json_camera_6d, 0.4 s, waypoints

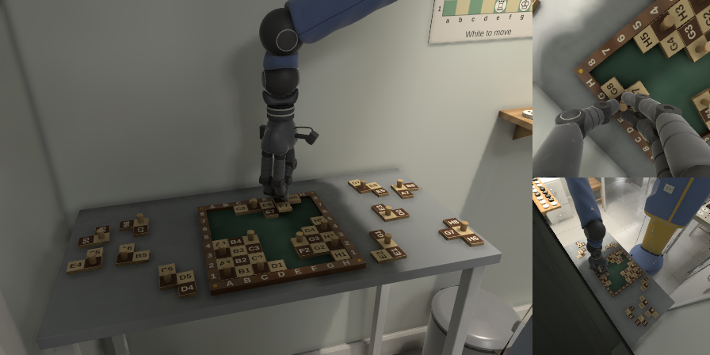R 35 28 971, 2 89 45, -45 41 -79, 2, tips 0 -14 177, 15 10 178, -15 10 178. Camera 514, -2 -89 -45
{"arm": {"position": [0.035, 0.028, 0.971], "rotation": [0.892, 0.188, -0.410, -0.451, 0.411, -0.792], "gripper": 0.002, "thumb": [0.000, -0.014, 0.177], "index": [0.015, 0.010, 0.178], "middle": [-0.015, 0.010, 0.178]}}

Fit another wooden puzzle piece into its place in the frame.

{"arm": {"position": [0.035, 0.035, 0.975], "rotation": [0.892, 0.189, -0.410, -0.451, 0.411, -0.792], "gripper": 0.000, "thumb": [0.000, -0.012, 0.176], "index": [0.015, 0.008, 0.178], "middle": [-0.015, 0.008, 0.177]}}
